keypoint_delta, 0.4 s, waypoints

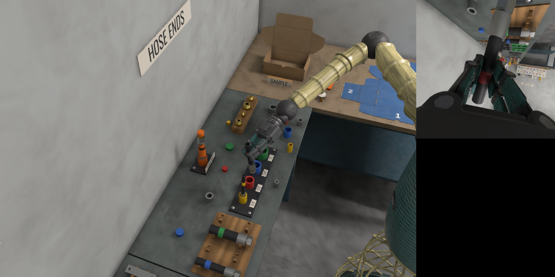R 119 1153 1025, -67 38 -63, 65 -10 -75, 21. Base. Camera 1388, -3 72 69, 100 4 0

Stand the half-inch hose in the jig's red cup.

R511567519506467477480476509 B500500500
